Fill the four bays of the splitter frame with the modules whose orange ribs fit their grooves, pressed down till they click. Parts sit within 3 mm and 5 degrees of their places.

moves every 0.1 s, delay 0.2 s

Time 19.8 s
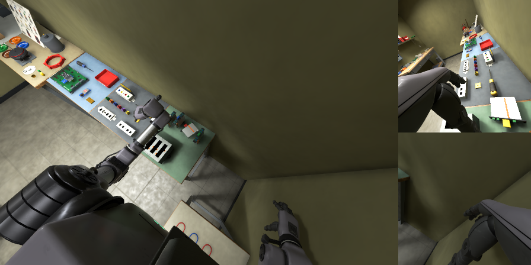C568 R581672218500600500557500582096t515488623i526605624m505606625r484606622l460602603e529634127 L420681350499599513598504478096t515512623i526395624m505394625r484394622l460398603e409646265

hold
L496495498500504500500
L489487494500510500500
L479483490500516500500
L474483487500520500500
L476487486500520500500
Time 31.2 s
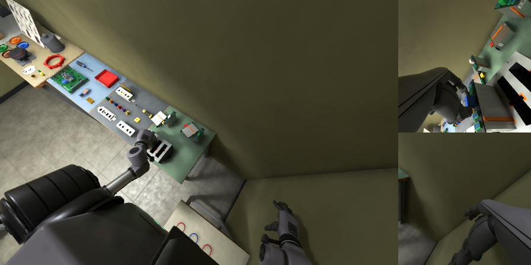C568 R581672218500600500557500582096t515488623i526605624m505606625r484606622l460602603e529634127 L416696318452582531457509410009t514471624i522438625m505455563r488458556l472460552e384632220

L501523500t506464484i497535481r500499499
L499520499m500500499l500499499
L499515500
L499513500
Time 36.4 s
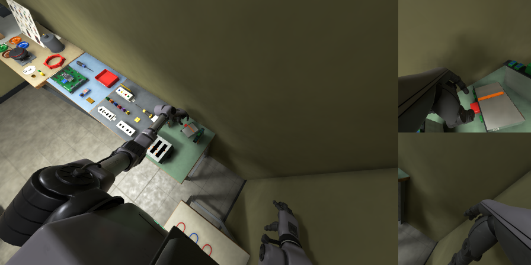C568 R581672218500600500557500582096t515488623i526605624m505606625r484606622l460602603e529634127 L471724360518595475435492424021t515478624i523429625m505457574r489460566l473462559e427643283

L501519499
L501513499
L500508499
L500504499
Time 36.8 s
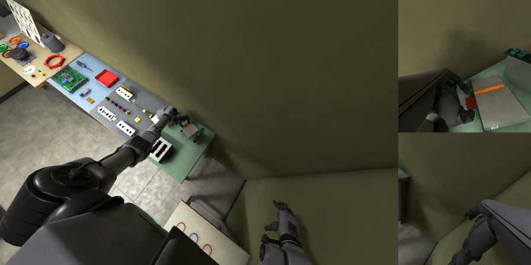C568 R581672218500600500557500582096t515488623i526605624m505606625r484606622l460602603e529634127 L472733359518595474436492424021t515478624i523429625m505457574r489460566l473462559e434641288

hold
hold
hold
hold
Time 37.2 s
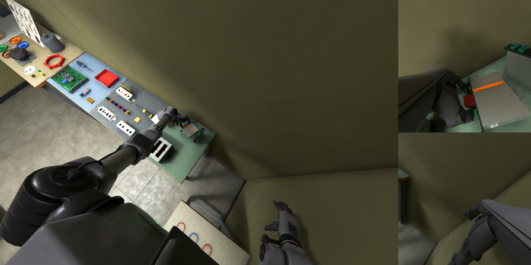C568 R581672218500600500557500582096t515488623i526605624m505606625r484606622l460602603e529634127 L472735359518595474436492424021t515478624i523429625m505457574r489460566l473462559e436640289

Lt500498500i500503500
Lt500496500i500504500
Li500504500
Lt500497500i500504500
Lt500497500i500504500
Li500504500
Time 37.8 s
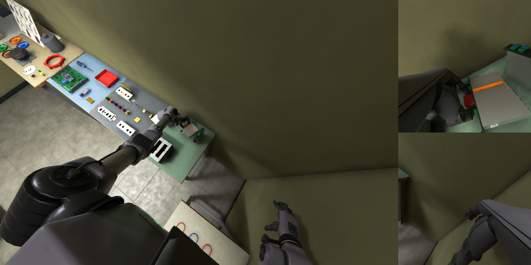C568 R581672218500600500557500582096t515488623i526605624m505606625r484606622l460602603e529634127 L472735359518595474436492424016t515475624i522432625m505457574r489460566l473462559e436640289

Lt500497500i500504500
Lt500497500i500504500
Lt500499500i500501500
Lt500495499i499505498m500500499r500500499l500500499
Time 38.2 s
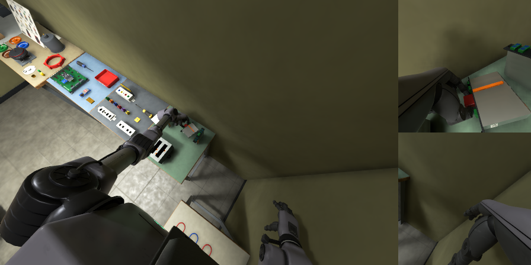C568 R581672218500600500557500582096t515488623i526605624m505606625r484606622l460602603e529634127 L472735359518595474436492424011t515473624i522437626m505457574r489460566l473462559e436640289

Lt500490498i499509497m500500497r500500497l500500497
Lt501489497i499511496
L500496500t501488497i499512496m500500497r500500497
L500490500m500500497r500500497l500500498
L501482498502501502500m500500497l500500498
L503475495506501505500t502489497m500500497r500500497l500500498
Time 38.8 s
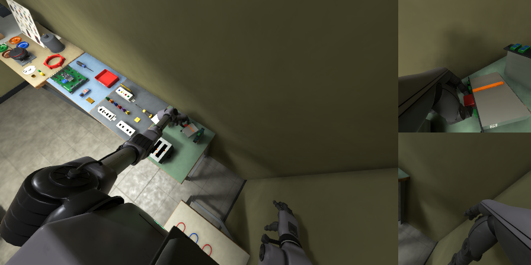C568 R581672218500600500557500582096t515488623i526605624m505606625r484606622l460602603e529634127 L472735359518595475436492424009t515471624i522438625m505457571r489460563l473462556e435641289

L508470490511501508500m500500497r500499497l500499498
L511467486516500510500
L514465483518500512500t503489497m500500497r500499497l500499498
L516465481520501513500
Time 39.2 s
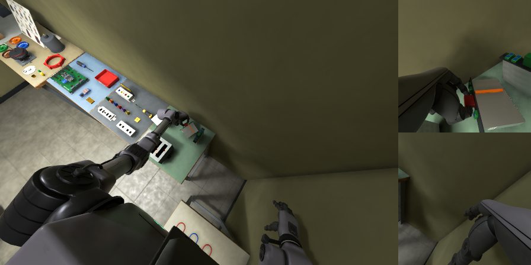C568 R581672218500600500557500582096t515488623i526605624m505606625r484606622l460602603e529634127 L473725357511598482435494424009t514471624i522438625m505457567r489460559l473462554e429646277

L516467483518501512500
L513472486515501510500m500499498r500499499l500499499
L508477490510500508500
L505483494506500505500
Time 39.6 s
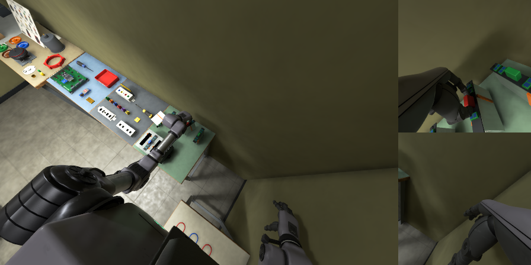C568 R581672218500600500557500582096t515488623i526605624m505606625r484606622l460602603e529634127 L478711351494599509435503424009t514471624i522438625m505457564r488459556l473461552e432652257

L502489498504500502500
L501494500
hold
hold
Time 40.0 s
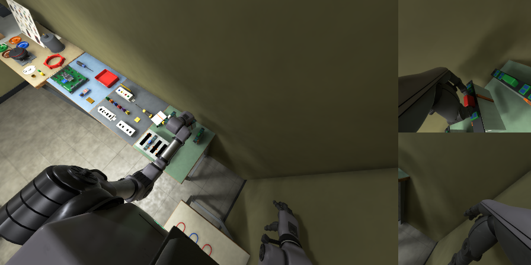C568 R581672218500600500557500582096t515488623i526605624m505606625r484606622l460602603e529634127 L480704349486597520435506425010t515471624i522438625m505456563r488458556l472460551e436653249

L500499500
L500499500
hold
hold
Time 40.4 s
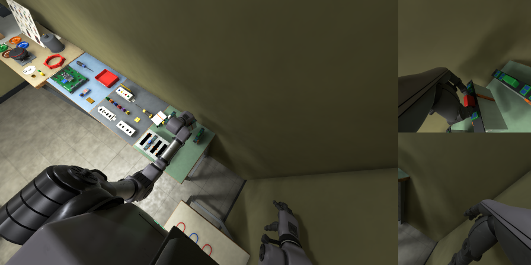C568 R581672218500600500557500582096t515488623i526605624m505606625r484606622l460602603e529634127 L480703348487597520435507425010t515471624i522438625m505456563r488458556l472460551e436653249

L498496499
L496491496
L491487491499498501500
L485484486498497501500
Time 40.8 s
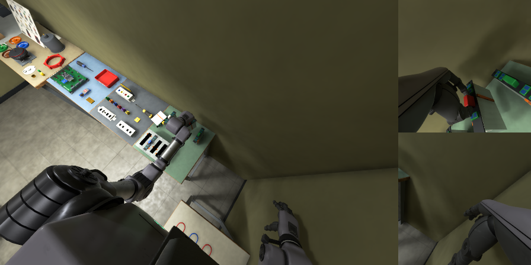C568 R581672218500600500557500582096t515488623i526605624m505606625r484606622l460602603e529634127 L480703348487597520435507425010t515471624i522438625m505456563r488458556l472460551e436653249

L479482481498496500500
L473480476498495500500
L467480470498493500500
L464481468497492500500
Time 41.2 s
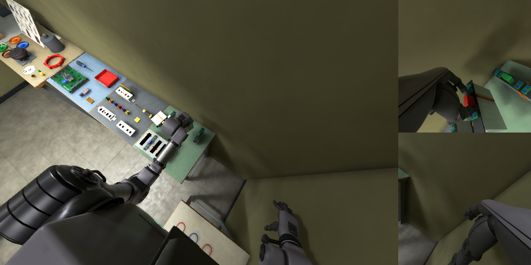C568 R581672218500600500557500582096t515488623i526605624m505606625r484606622l460602603e529634127 L475697343485597518437505422010t515471624i522438625m505456563r488458556l472460551e430653244

L463484466496492500500
L462485466496492500500
L461488465497492500500
L461490465497492499500
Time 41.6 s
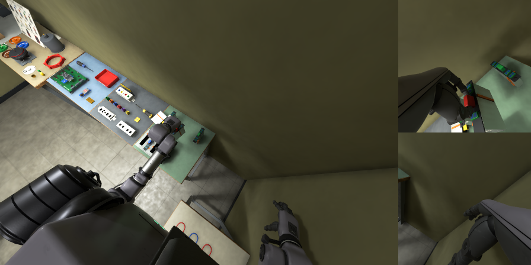C568 R581672218500600500557500582096t515488623i526605624m505606625r484606622l460602603e529634127 L460689330484598513446502416010t515471624i522438625m505456563r488458556l472460551e416650233

L463495466497493499500
L466499470497494500500
L473504475498495500500
L479508482499496500500
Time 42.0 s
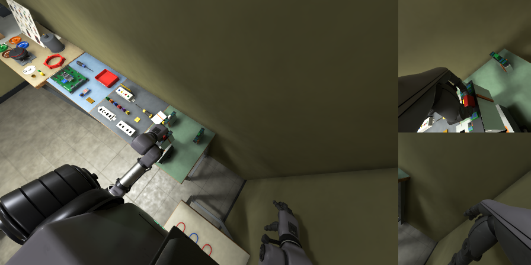C568 R581672218500600500557500582096t515488623i526605624m505606625r484606622l460602603e529634127 L444685315484599507456499410010t515471624i522438625m505456563r488458556l472460551e396640222

L486510487
L491509492499499500500
L496507497
L499505499
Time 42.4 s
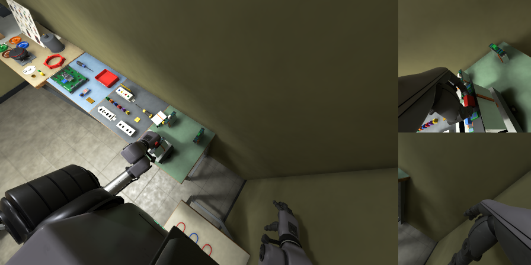C568 R581672218500600500557500582096t515488623i526605624m505606625r484606622l460602603e529634127 L435688306484599504461497408010t515471624i522438625m505456563r488458556l472460551e384630217

L500503500
hold
hold
hold
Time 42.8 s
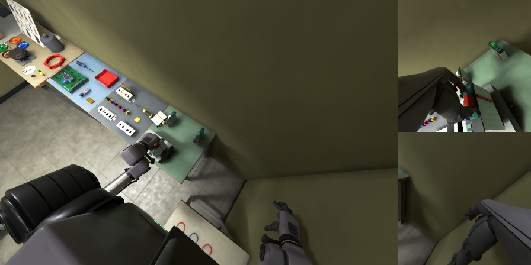C568 R581672218500600500557500582096t515488623i526605624m505606625r484606622l460602603e529634127 L434690305484599503461497408010t515471624i522438625m505456563r488458556l472460551e384630216

hold
hold
hold
hold
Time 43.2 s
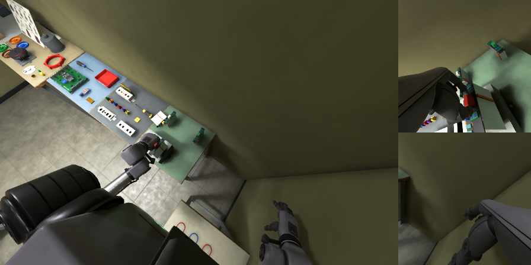C568 R581672218500600500557500582096t515488623i526605624m505606625r484606622l460602603e529634127 L434690305484599503461497408010t515471624i522438625m505456563r488458556l472460551e384630216

hold
hold
L501500500
L501501500
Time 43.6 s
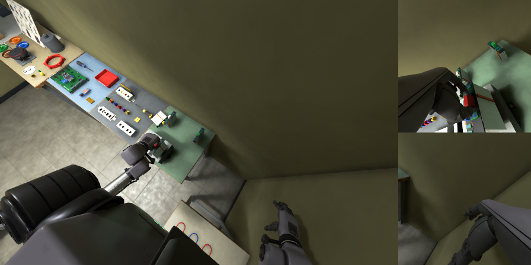C568 R581672218500600500557500582096t515488623i526605624m505606625r484606622l460602603e529634127 L434690305484599503461497408010t515471624i522438625m505456563r488458556l472460551e384630216

L500502501500499500500
L498503502
L498504503
L498504504
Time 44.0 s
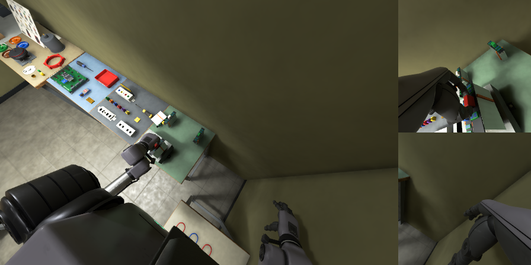C568 R581672218500600500557500582096t515488623i526605624m505606625r484606622l460602603e529634127 L434691305484599503462497408010t515471624i522438625m505456563r488458556l472460551e385630216

L497504506t503489497m500499500r500499500l500499499
L498504507501500501500
L504504504504500505500
L511505498507501509500
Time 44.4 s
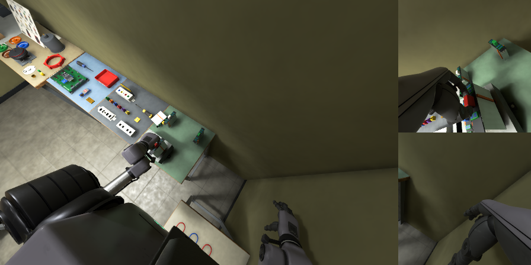C568 R581672218500600500557500582096t515488623i526605624m505606625r484606622l460602603e529634127 L433693307484599503462497408010t515471624i522438625m505456563r488458556l472460551e384630218

L514505493509501512500
L511505491509501513500
L506503494506501508500
hold
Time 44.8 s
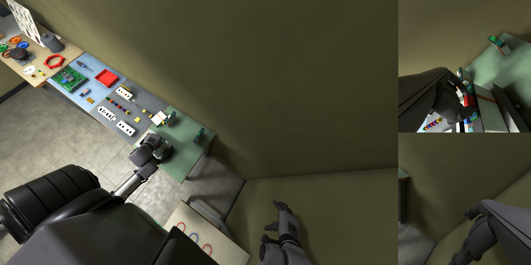C568 R581672218500600500557500582096t515488623i526605624m505606625r484606622l460602603e529634127 L436695307473596512461500408010t515471624i522438625m505455563r488457556l472459551e398636210

hold
hold
L498506496503499498500t504485496i499515495m500500501l500500501
L495513492506499496500t505474491i498525489r500501501l500501501
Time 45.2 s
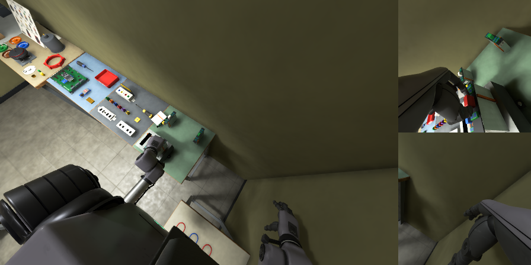C568 R581672218500600500557500582096t515488623i526605624m505606625r484606622l460602603e529634127 L437695306466593517460502408010t515471624i522438625m505455563r488457556l472459551e406637205

L495521492504500497500t506465484i497534482
L498524497t506464484
L501523500i497534481r500500499
L500520499i497535481m500500499r500499499l500499499
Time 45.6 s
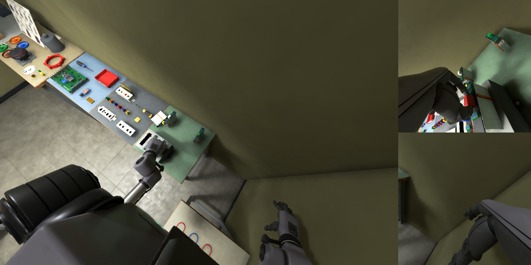C568 R581673218500600500557500582096t515488623i526605624m505606625r484606622l460602603e529634127 L435700304469593521461508408009t515470624i522439625m505455563r488458557l472460551e403635203

L500515500
L499512500
L499515499
L499514500
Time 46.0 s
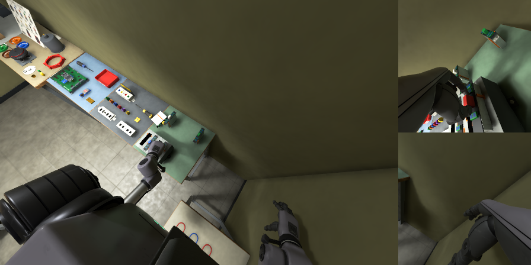C568 R581672218500600500557500582096t515488623i526605624m505606625r484606622l460602603e529634127 L436708304469593522461509408008t513470624i522439625m505455563r488457556l472460551e404636205

L499516499t506464484
L499518499
L499515499
L499510499
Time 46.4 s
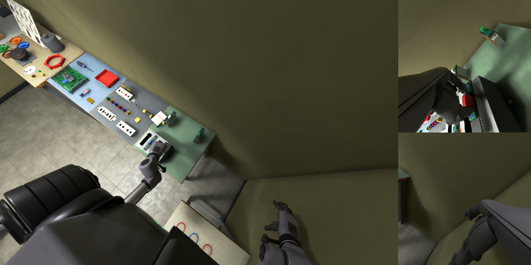C568 R581673218500600500557500582096t515488623i526605624m505606625r484606622l460602603e529634127 L436711304470593522461509408008t512470624i522439625m505455563r488457556l472459551e404637206

hold
hold
L498506499
hold
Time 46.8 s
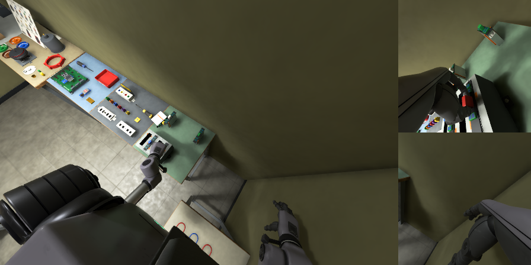C568 R581673218500600500557500582096t515488623i526605624m505606625r484606622l460602603e529634127 L436714304470593522461509408008t511470623i522440625m505455563r488457556l472459551e405638207

hold
L499501499
L499497499
hold
L499498500
hold
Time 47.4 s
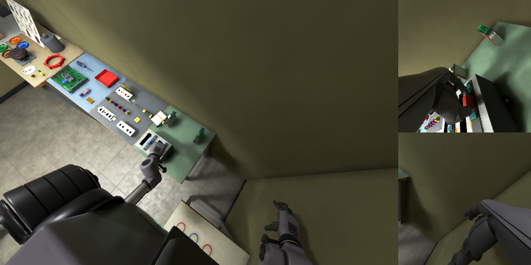C568 R581672218500600500557500582096t515488623i526605624m505606625r484606622l460602603e529634127 L436713304470593522461509408008t512470624i522439625m505455563r488457556l472459551e404638207

hold
L499499500499501499500t503481494i499519492
L499499500499501498500t499500500i500501500
Lt500501500i500499500
L500497499501500502500
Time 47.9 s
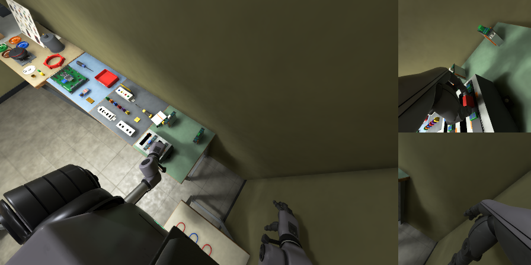C568 R581672218500600500557500582096t515488623i526605624m505606625r484606622l460602603e529634127 L436713304471593521461508408009t512471624i522439625m505455563r488457556l472459551e404638207

L500488499501499502500t500501500i500500499
L501477500500499501500i500500499
L501467501t500505500i500497500m500500501
L501464500t501507500i501492500m500501505r500502504l500501504
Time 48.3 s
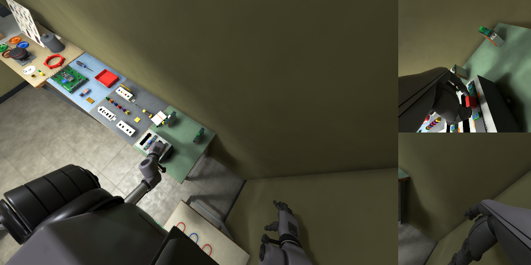C568 R581672218500600500557500582096t515488623i526605624m505606625r484606622l460602603e529634127 L436710303470593522461509408012t512472624i522436625m505455563r488457556l472459551e404637206

L500475499t502506500m500501506r500501505
Lm500500506r500501505l500501504
Lm500500506r500501506l500501504
Lt501500500m500501505l500501504
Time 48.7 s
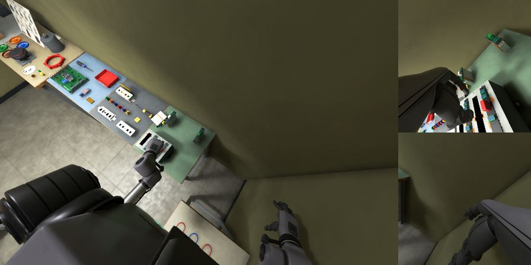C568 R581673218500600500557500582096t515488623i526605624m505606625r484606622l460602603e529634127 L436698304470593521461508408021t514478624i523430625m505456568r488458560l472460554e404635203

Lm500501504r500501504l500501504
Ll500501502 B497503496
Ll500501501 B492508488
B487515478
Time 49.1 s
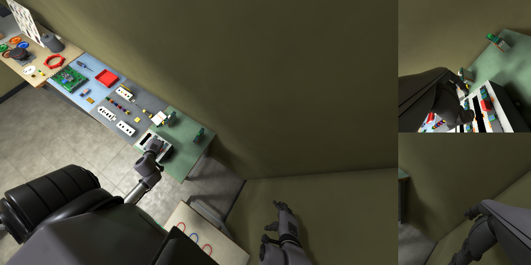C568 R581672218500600500557500582096t515488623i526605624m505606625r484606622l460602603e529634127 L436698304470593521461508408021t515479624i523429625m505457574r489459565l473462559e404635203

B481521468
B476528459
B471533452
B467538445
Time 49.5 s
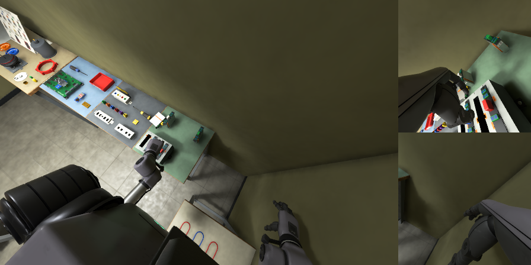C569 R580670216500600500558500581096t515488623i526605624m505606625r484606622l460602603e530632127 L436696304470593522460508409021t515479624i523429625m505457574r489460566l473462559e404633202

B464542439
B461548432
B458552426
B456553424
